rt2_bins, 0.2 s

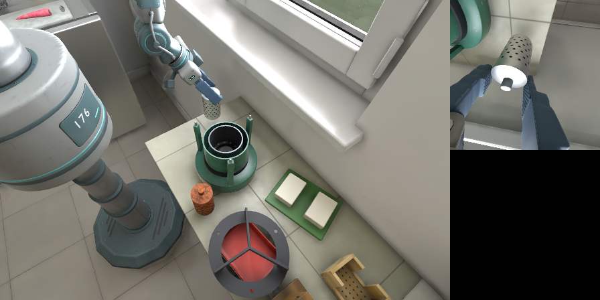R 460 214 993, 48 25 -84, -46 89 0, 58. Camera 568 -368 1510, -6 55 -83, 100 9 -2

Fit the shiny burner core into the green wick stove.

0 133 116 164 128 128 120 104
